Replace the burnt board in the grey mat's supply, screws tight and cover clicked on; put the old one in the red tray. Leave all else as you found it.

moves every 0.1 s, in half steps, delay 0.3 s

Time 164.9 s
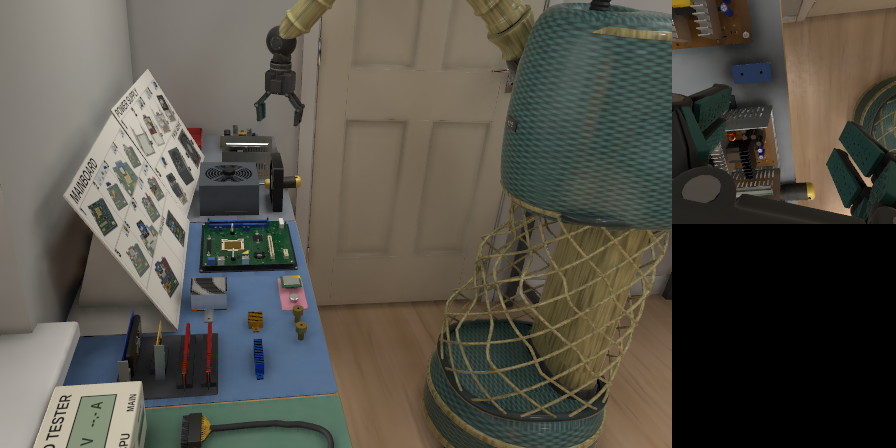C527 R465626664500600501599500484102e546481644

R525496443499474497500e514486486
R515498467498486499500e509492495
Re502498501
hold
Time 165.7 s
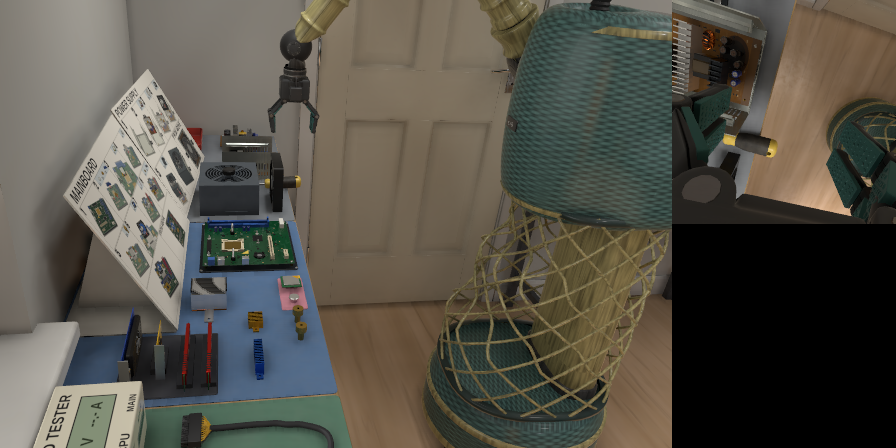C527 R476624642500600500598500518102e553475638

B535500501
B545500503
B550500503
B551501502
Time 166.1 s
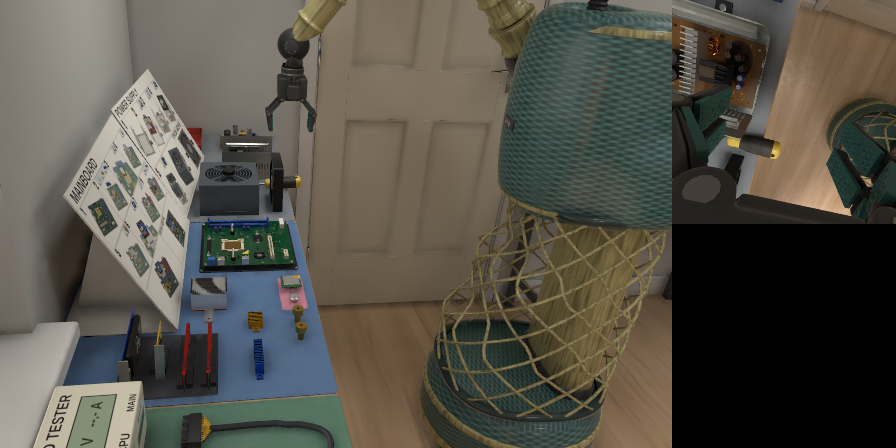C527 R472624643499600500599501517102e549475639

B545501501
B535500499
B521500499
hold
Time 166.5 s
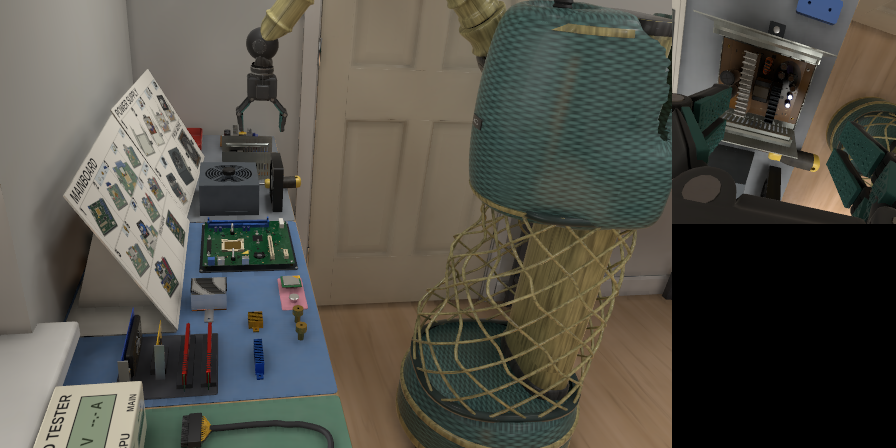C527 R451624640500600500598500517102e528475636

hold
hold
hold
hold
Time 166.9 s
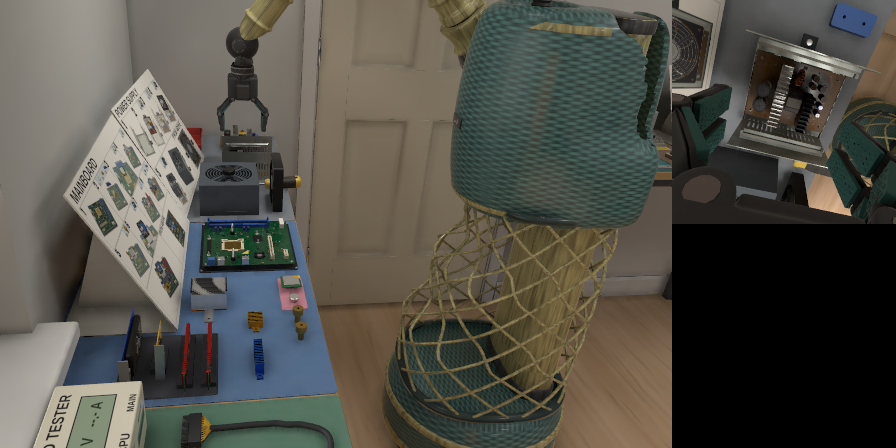C527 R441625639500600500598500518102e518475635

hold
hold
hold
hold
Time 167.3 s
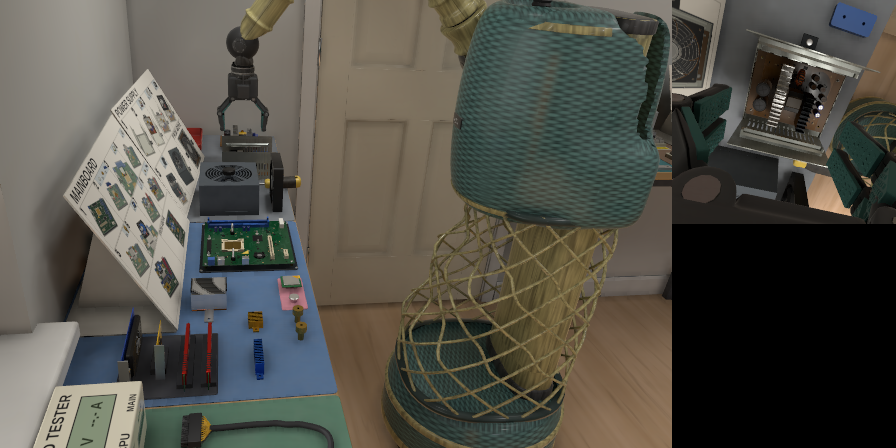C527 R441625639500600500598500517102e518475635

hold
R502522496
R500548496
R498566495
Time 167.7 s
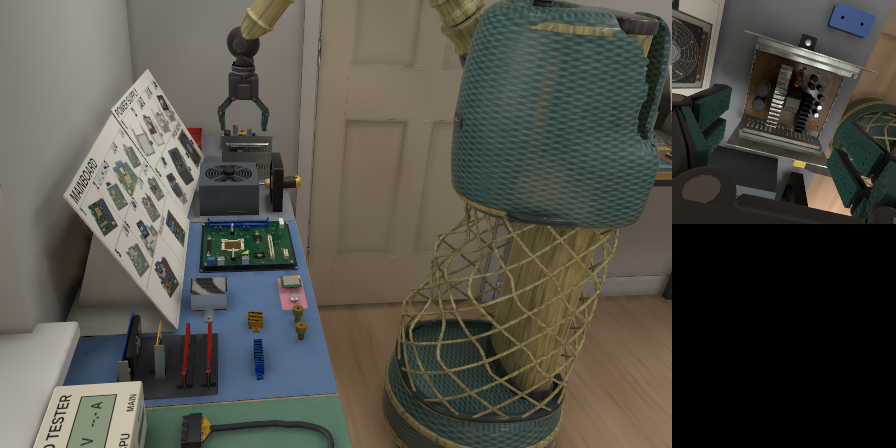C527 R441624639500600500598500517102e519475636

R499568493
R502562494502498501500
R501552498
R498544499
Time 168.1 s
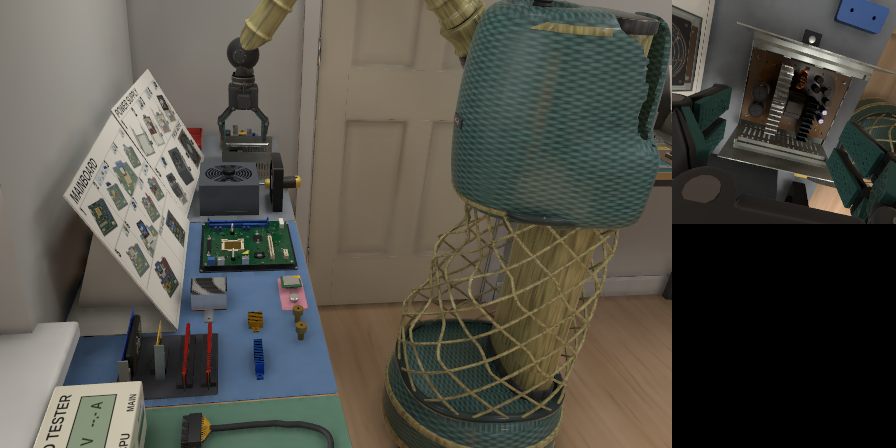C527 R441633639500600500599500517102e514480635

R500540500
R502522501
R503506499
hold
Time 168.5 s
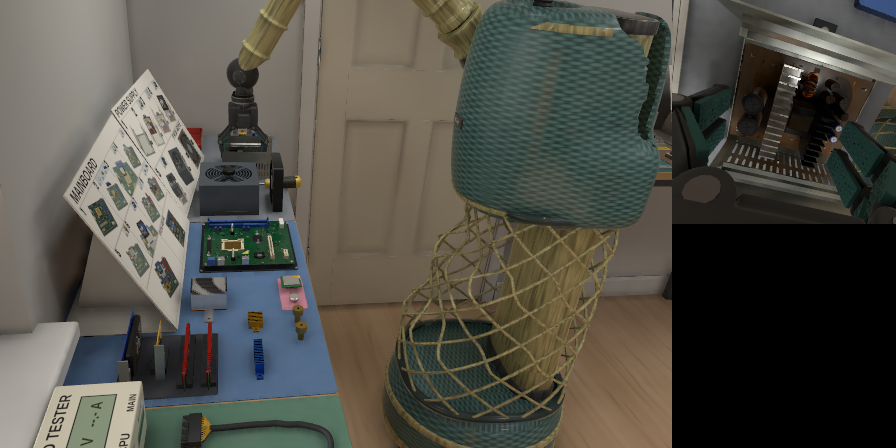C527 R441646638500600500598500518102e507488634

R501498498500500500478
hold
R500500500
hold
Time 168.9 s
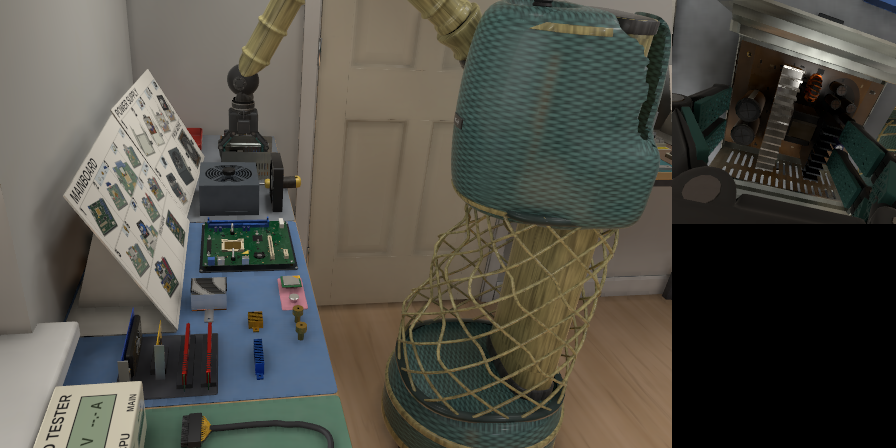C527 R441649638500600500598500518102e506490634

hold
hold
hold
hold
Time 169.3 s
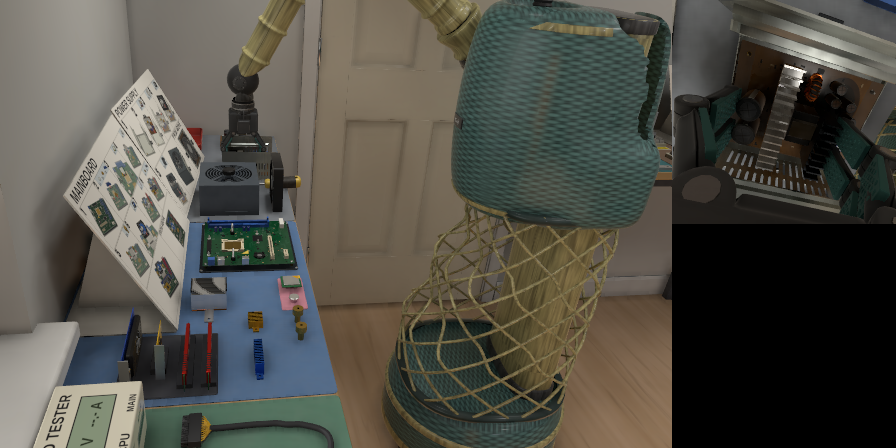C527 R441649638500600500598500518088e506490634

hold
R498500499
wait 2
R500492500
R500480500
R500464500
R500452500
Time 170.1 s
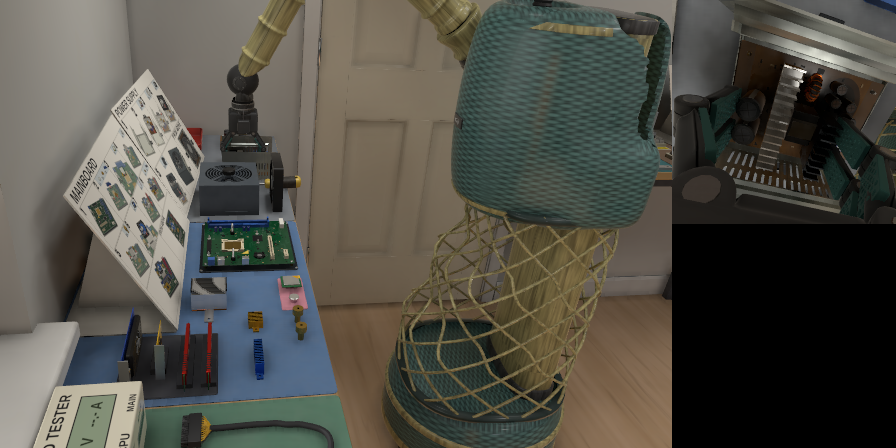C527 R441649638500600500598500518088e506490634

R500446500
R500446500
R500448500
R500448500
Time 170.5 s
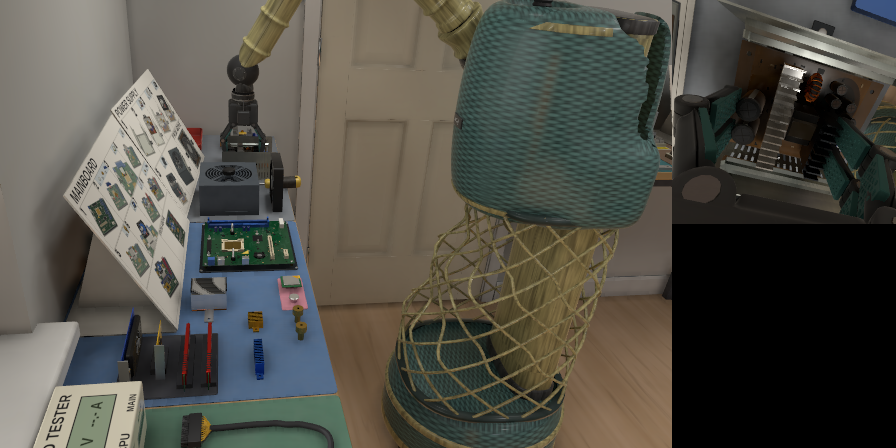C527 R441641638500600500598500518088e509486634

R498450506
R495456517e517478522
R488474549e502490544
R480490580e490504556
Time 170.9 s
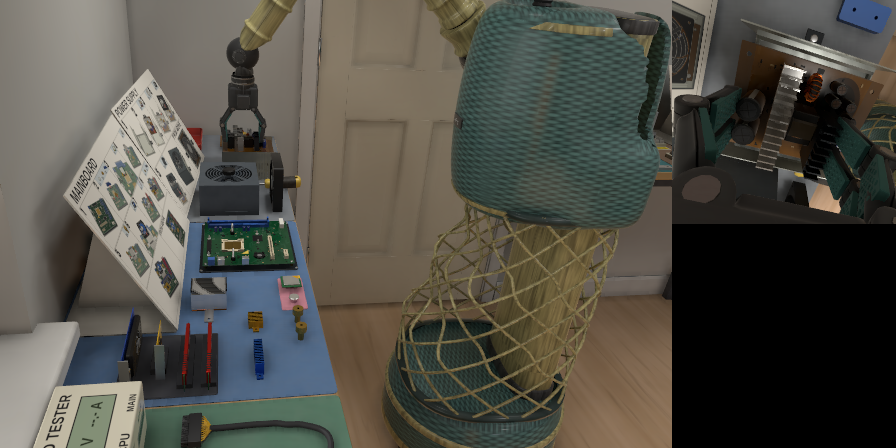C527 R441630638500600500598500518088e515479633

R477500599498502499500e484512565
R475500604e484514567
R475496604e485514567
R477496603e487516564
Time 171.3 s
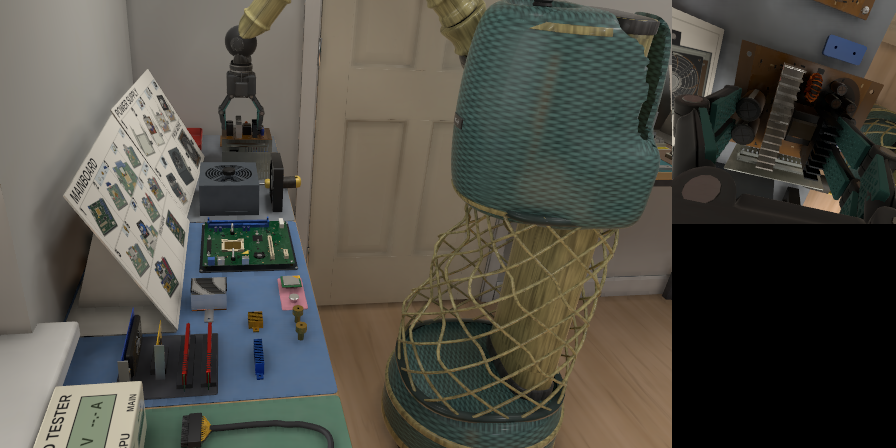C527 R437625651500600500598500518088e516477642

R473498603e488518562
R467498601e484524560
R449498587e475534550
R428500566e466548536
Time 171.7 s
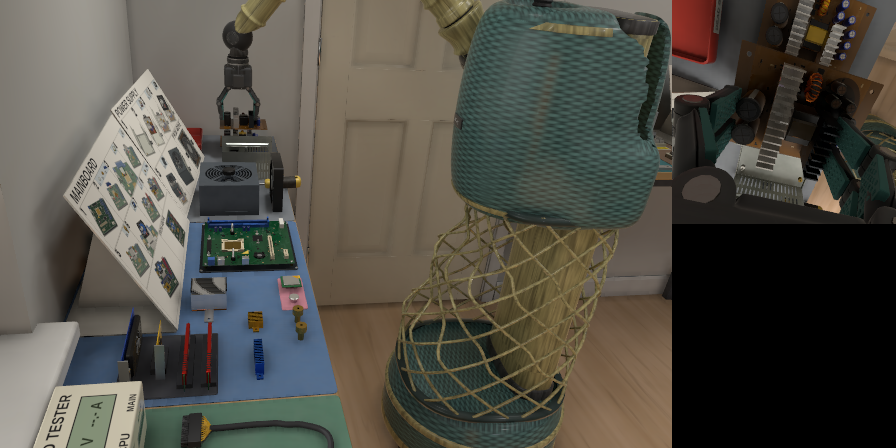C527 R432625674500600499598500517088e513480657

R407504531e457560515
R397506503e450568497
R394504485e450572486
R392504478e451578487
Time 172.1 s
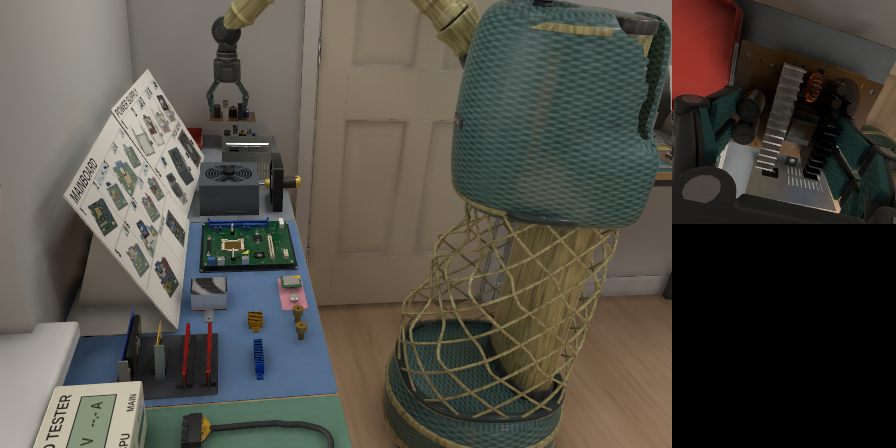C527 R418626692501600499599499517088e507488669

R393504476
R393506476
R400516476
R413528480
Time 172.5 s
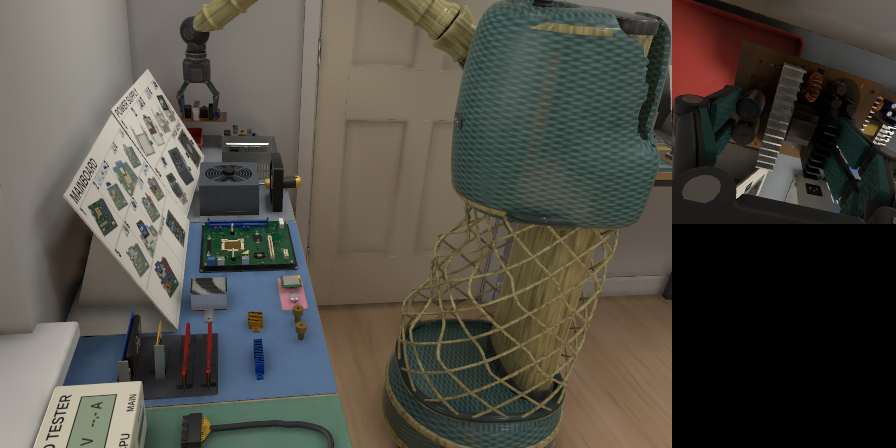C527 R395627690501600500599499517088e496505668

R447538487
R483542493
R500524496
R502504494
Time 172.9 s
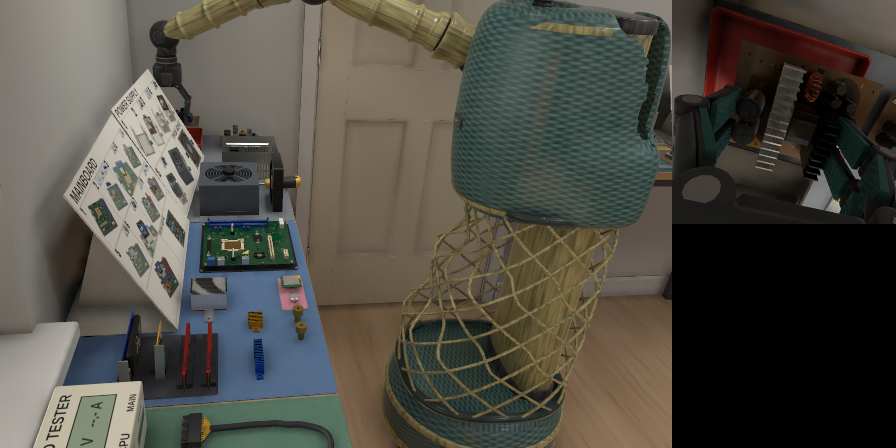C527 R375632686501600500599499517088e486528666

hold
hold
hold
hold
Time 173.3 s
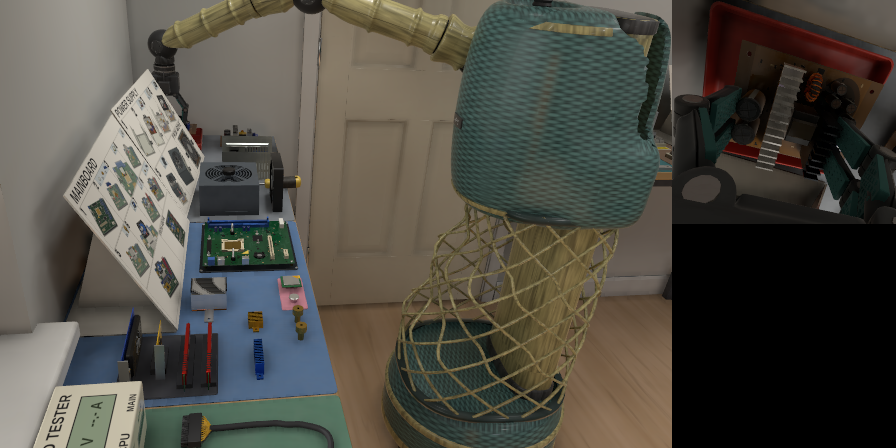C527 R374638685500600500599500517088e484534666

R502494496
R502492496
hold
hold
hold
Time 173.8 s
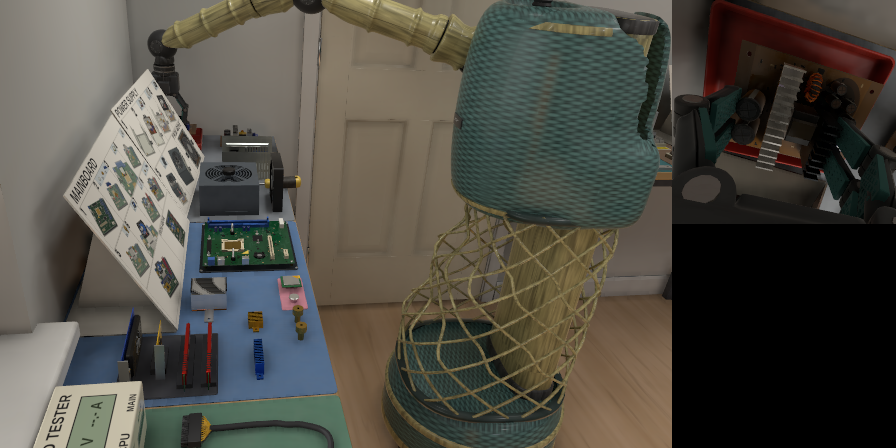C527 R374637685500600500599500517088e484534665

R502516501
R503536499
R501544498
R501538498
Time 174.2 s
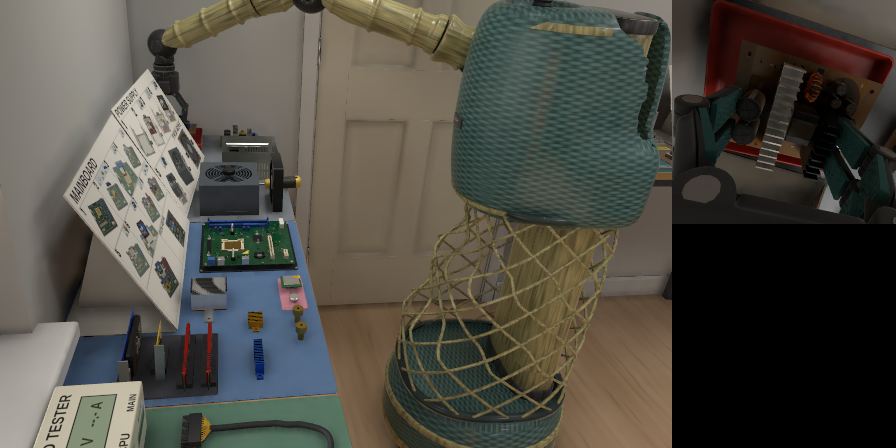C527 R374637685500600500599500517088e484534665

R503520499
hold
hold
hold
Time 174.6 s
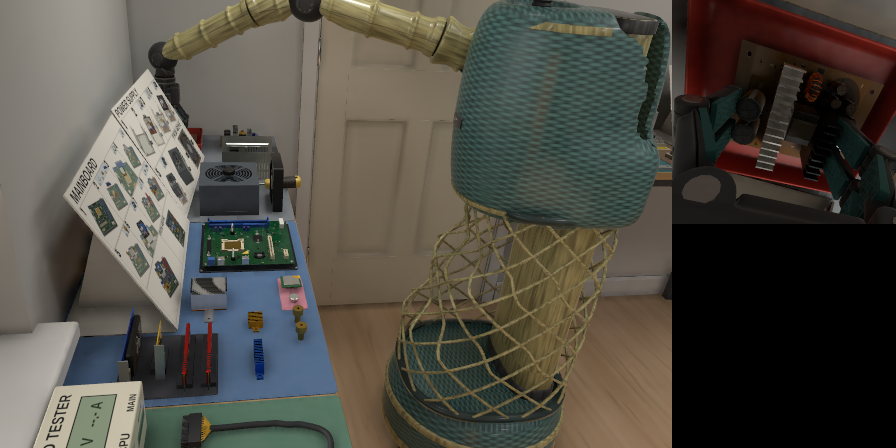C527 R374647685500600500599500517088e482539665

hold
R500498500
R500500500
R501504498
R501504498
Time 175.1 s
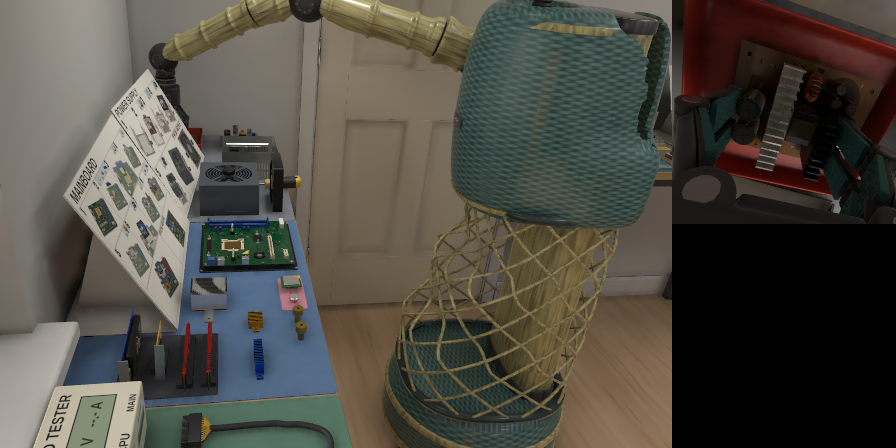C527 R374647685500600500599500517088e482540666

R501502498
R502502501
R502502501
R501502498
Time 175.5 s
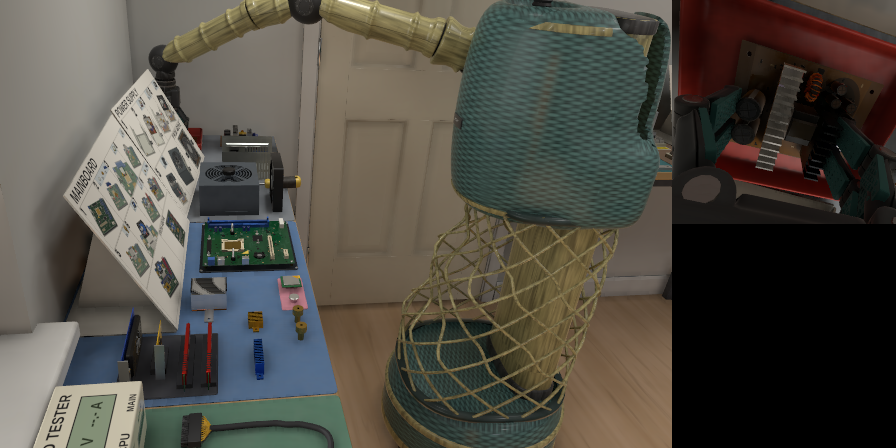C527 R374649685500600500599500517088e482541666

R501504498
R501496498
hold
hold
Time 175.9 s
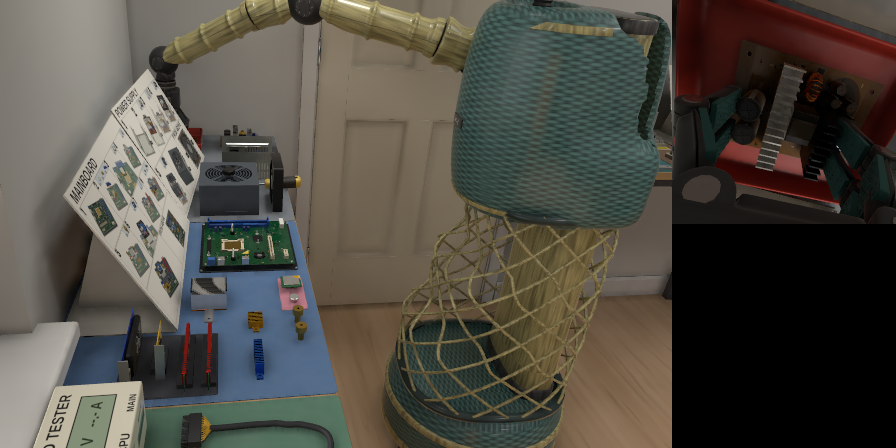C527 R374649685500600500599500517088e482542665

hold
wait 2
R501498498500500500514
hold
hold
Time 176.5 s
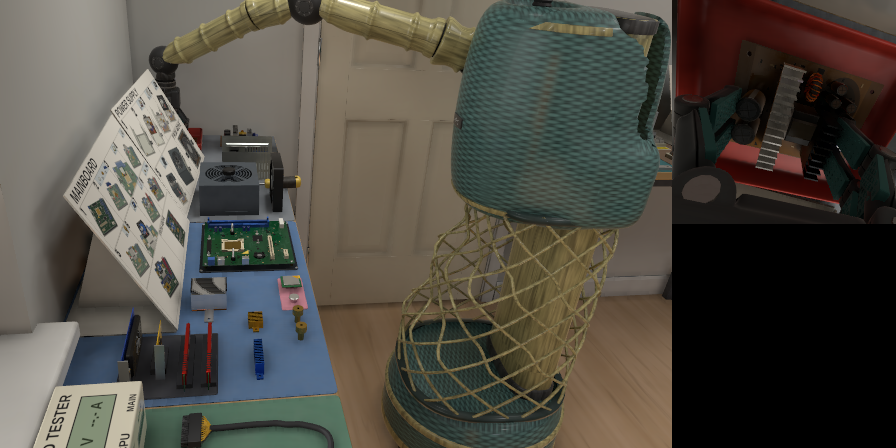C527 R374649685500600500599500517088e482541666

hold
hold
hold
hold
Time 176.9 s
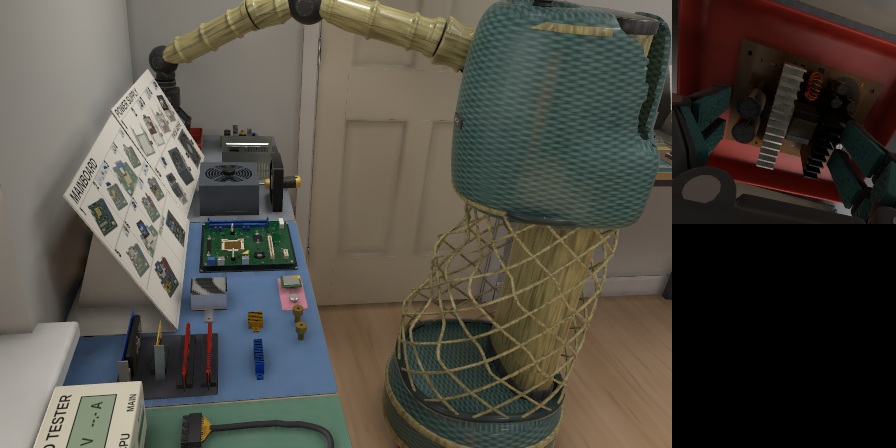C527 R374649685500600500599500517102e482541665

hold
R500500500
hold
R502500501
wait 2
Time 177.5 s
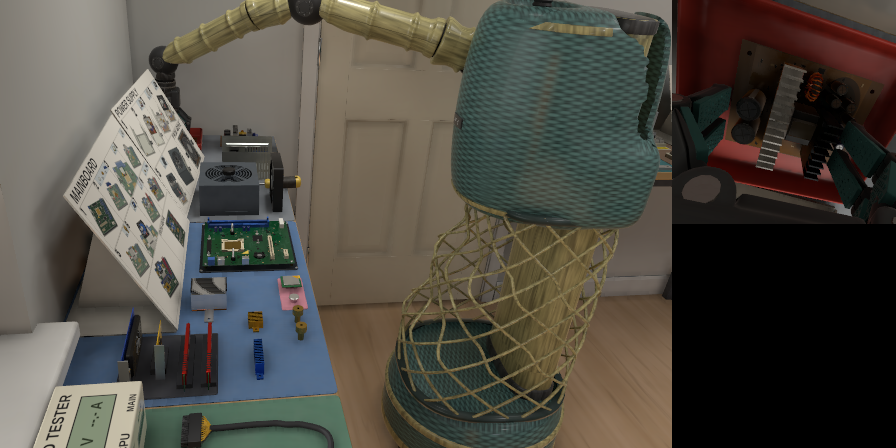C527 R374649685500600500599500517102e482542666

hold
R501470498
R501440498
R504410500
R513402501
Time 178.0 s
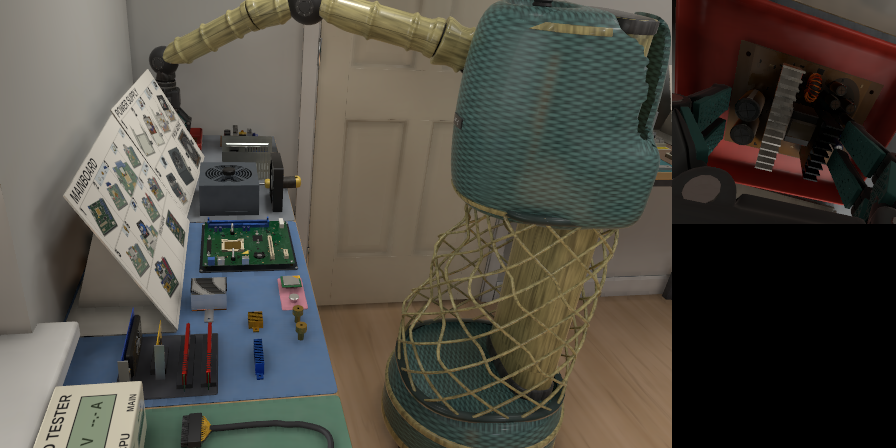C527 R374649685500600500599500517102e482541666

R543418505
R578448510
R600472515
R605488517
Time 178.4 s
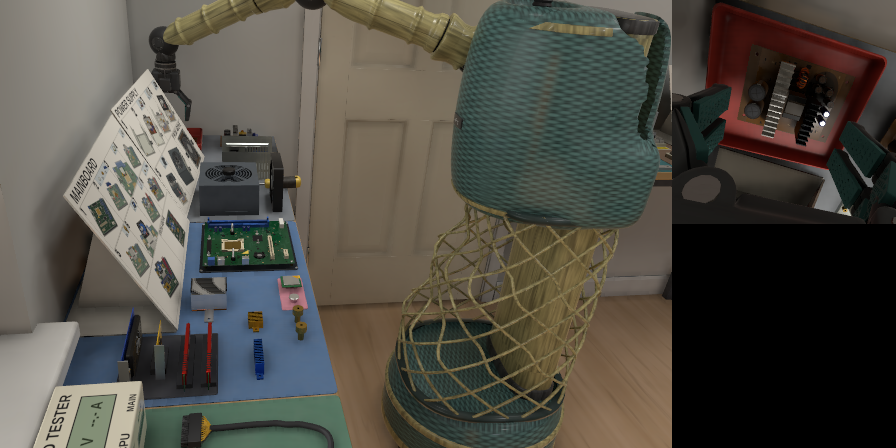C527 R376633685499600500599501517102e485529665

R608498516
R608500516
R610498517
R606496515
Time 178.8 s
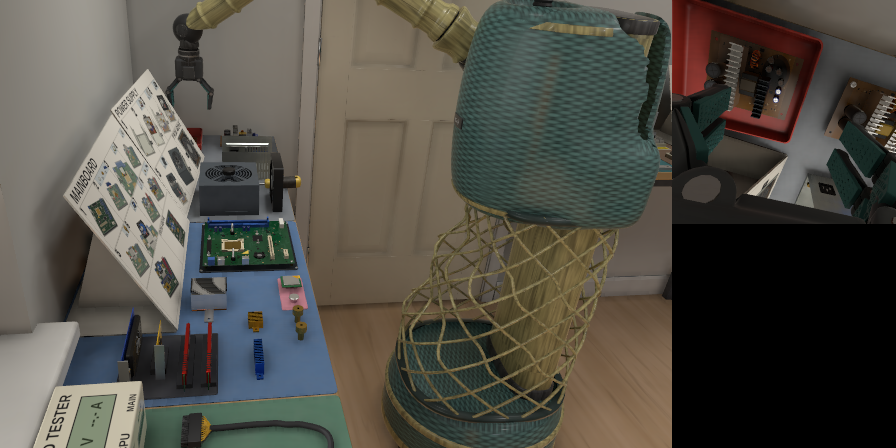C527 R395625688499600500599501517102e496505666

R592498514
R569500511
R539502505
R513500501
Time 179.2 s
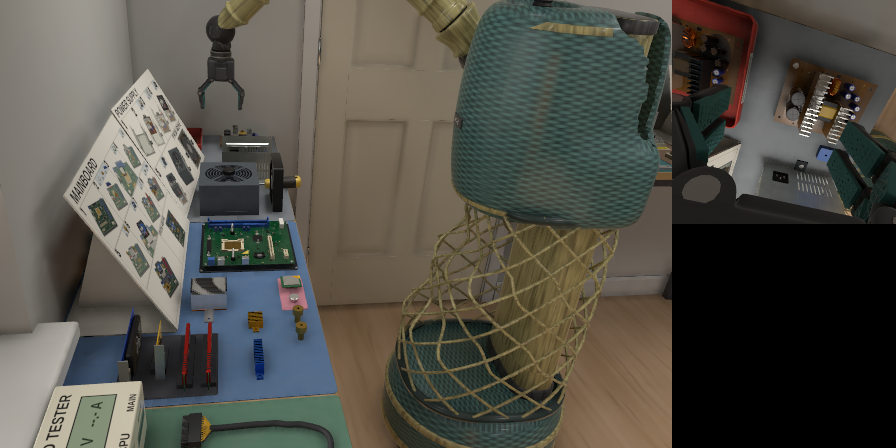C527 R418625692499600500598501517102e507489668

hold
hold
R500520500e491514507
R500542500e481524510
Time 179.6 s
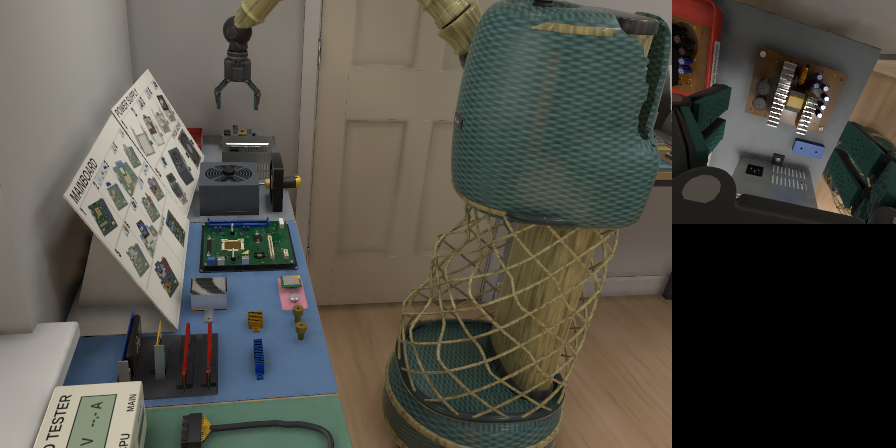C527 R428625693499600500598501517102e511483669

R500558500e475532507
R500558500e475534507
R502554501e477532508
R502548501e480528507
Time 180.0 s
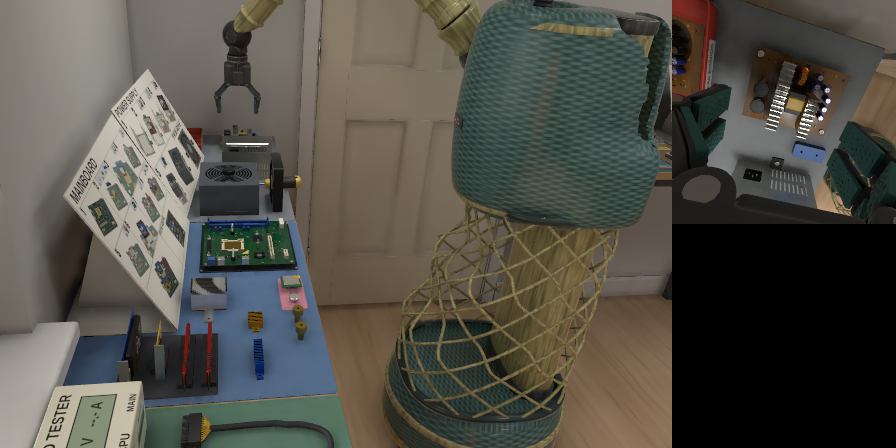C527 R428630693500600500598500517102e509486670

R503542499e481526503
R501536498e486522503
R501518498e492512503
R501504498e497504501
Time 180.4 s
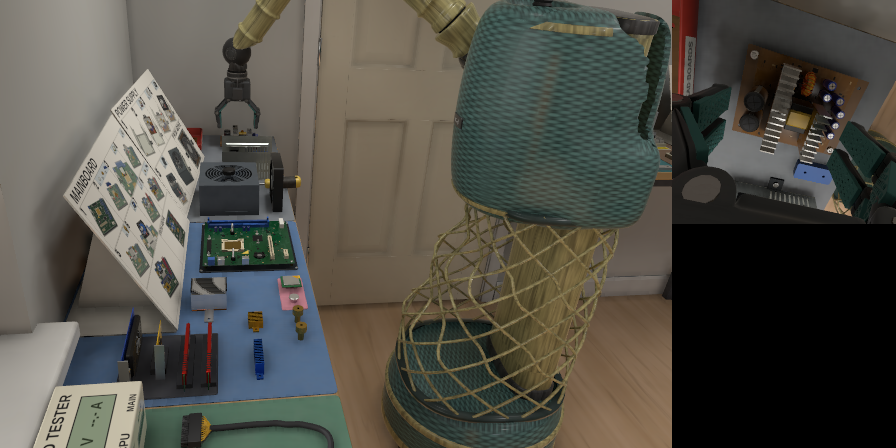C527 R428642694500600500599500517102e504493672

hold
R501500498500502500478
hold
hold
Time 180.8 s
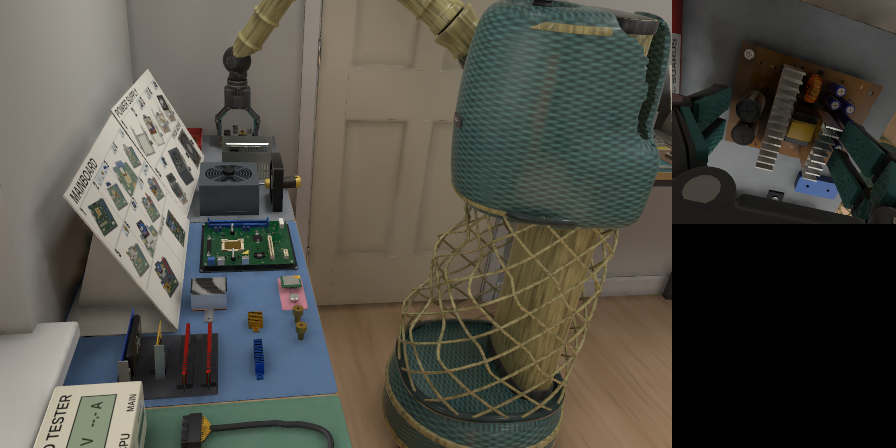C527 R428647693500600500599500517102e502496672

hold
R500498500
hold
hold
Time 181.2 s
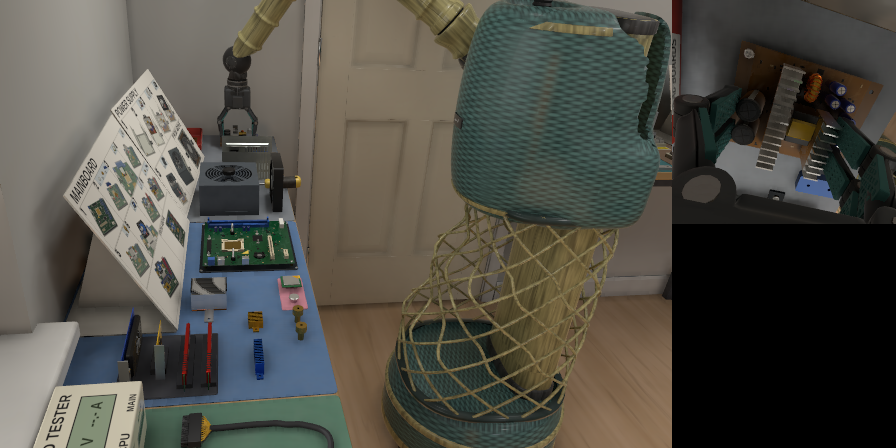C527 R428647693500600500599500516088e502497672

R501470498
R501438498
R501408498
R502398490
R508422458
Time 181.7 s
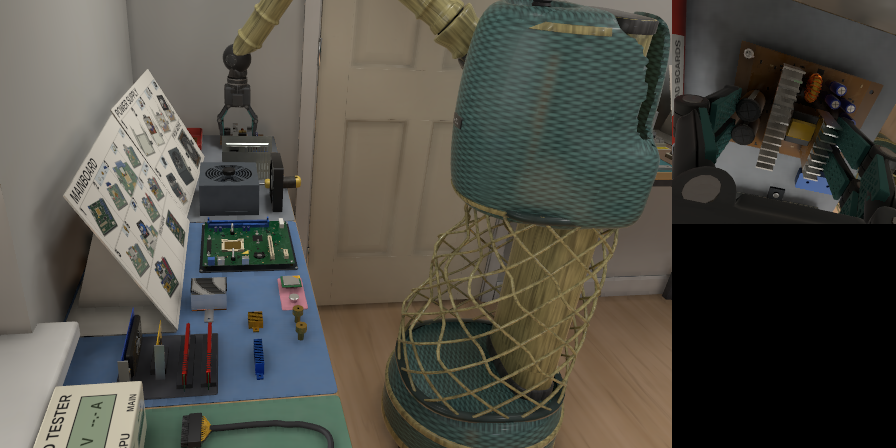C527 R428643693500600500599500516088e502495672

R517456423e525462450
R520482402e516472440
R523490397501498498500e514480434
R523494395e512482434
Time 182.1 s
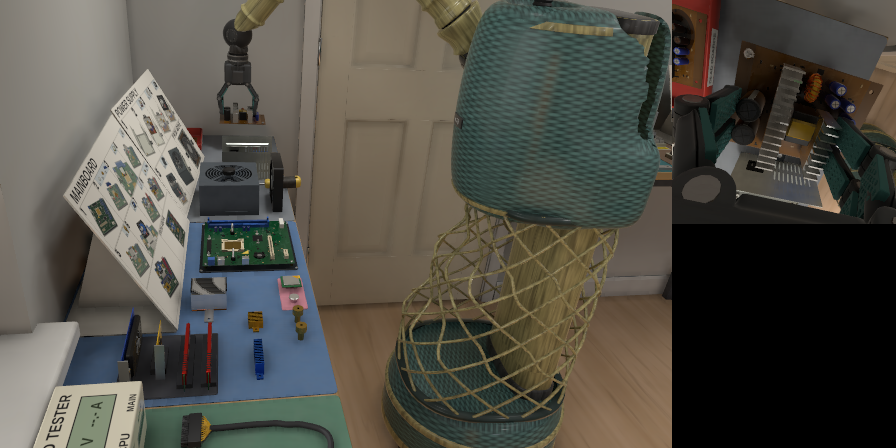C527 R430626687500600499599500516088e510484667

R525498396e514484434
R523498395
R523498395
R523498401500498500500
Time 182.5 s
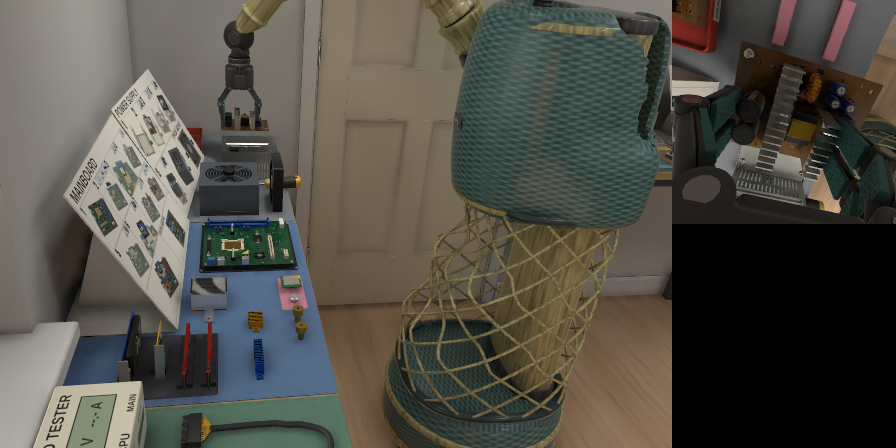C527 R435625665500600500599500517088e514478653

R520504413
R513520447
R504532480
R501524498
